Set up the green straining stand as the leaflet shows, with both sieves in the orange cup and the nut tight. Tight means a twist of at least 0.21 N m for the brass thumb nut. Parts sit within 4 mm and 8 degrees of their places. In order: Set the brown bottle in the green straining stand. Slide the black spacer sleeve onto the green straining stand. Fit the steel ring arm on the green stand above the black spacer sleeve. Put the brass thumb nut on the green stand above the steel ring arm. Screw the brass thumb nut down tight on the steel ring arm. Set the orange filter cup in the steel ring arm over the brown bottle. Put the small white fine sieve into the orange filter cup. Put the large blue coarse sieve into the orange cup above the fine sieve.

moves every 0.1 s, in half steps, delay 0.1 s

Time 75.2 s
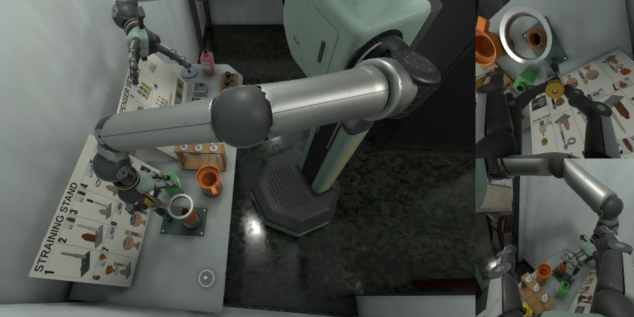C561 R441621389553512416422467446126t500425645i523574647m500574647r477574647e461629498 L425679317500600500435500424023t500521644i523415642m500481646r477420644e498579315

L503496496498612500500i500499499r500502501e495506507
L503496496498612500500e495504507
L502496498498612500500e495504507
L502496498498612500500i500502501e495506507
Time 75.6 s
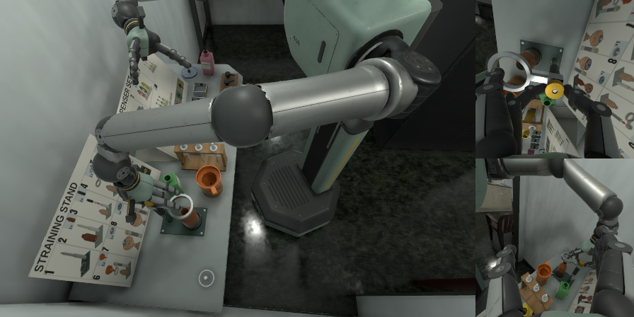C561 R441621389553512416422467446126t500425645i523574647m500574647r477574647e461629498 L425679317500600500400500510023t500521644i523416642m500481646r477422645e498579316

L503496496500610500500e495506507
L502496498500614498500e497506506
L502496498498612500500e495506505
L502496498498614500500e497504506
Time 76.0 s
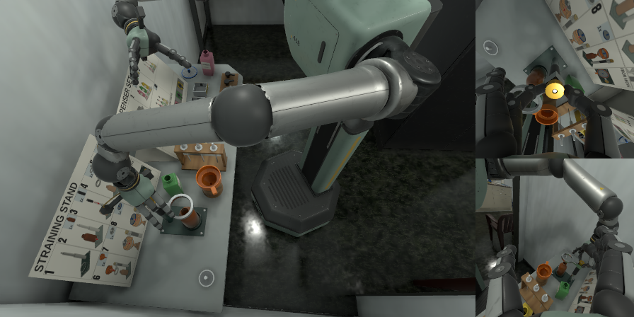C561 R441621389553512416422467446126t500425645i523574647m500574647r477574647e461629498 L425679317501600500442500581023t500521644i523417643m500481646r477422645e498579316

L502496498500614500500
L502496498500606500500
L502496498500562500500
L502496498500522500500
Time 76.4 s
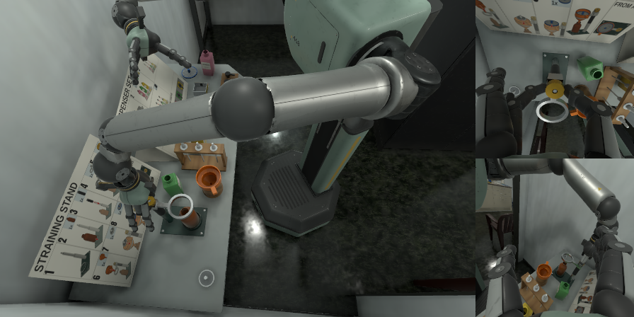C561 R441621389553512416422467446126t500425645i523574647m500574647r477574647e461629498 L425679316500600500515500599023t500521644i523417643m500481646r477422645e499577317

hold
hold
L502496498500494502500t500485495i500501500m500523491
L502496498500486502500t500496499m500507498e494518499
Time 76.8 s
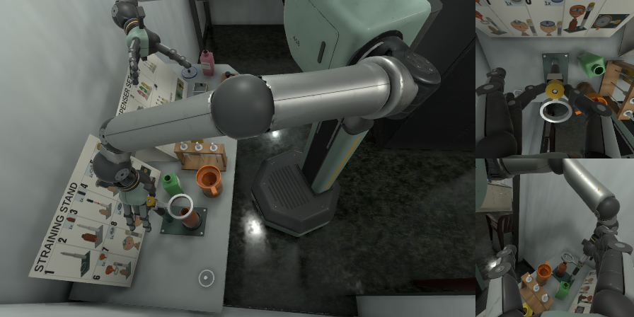C561 R441621389553512416422467446126t500425645i523574647m500574647r477574647e461629498 L425679316500600500520500598023t500521644i523417643m500481646r477422645e499576317

L502496498500470500500t500501500i500499500m500499500
L502498498500454500500i500499500e492532497
L504498499500428502500
L506500499502402500500t500500499m500500499
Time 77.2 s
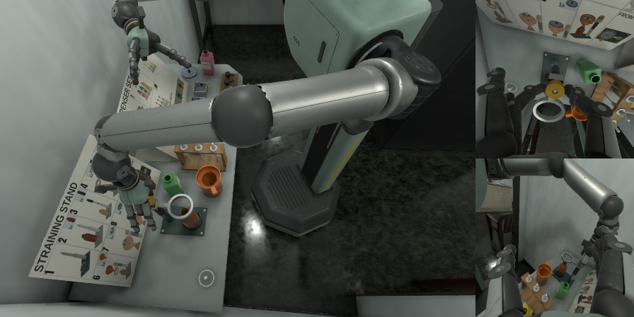C561 R441621389553512416422467446126t500425645i523574647m500574647r477574647e461629498 L424679316500600500493500600027t500524645i523417643m500479646r477422645e498579316

L506500499502390500500t500502500m500498500
L506500501502390502500
L506500501500392502500t500502500
L506500501500390500500t500501500
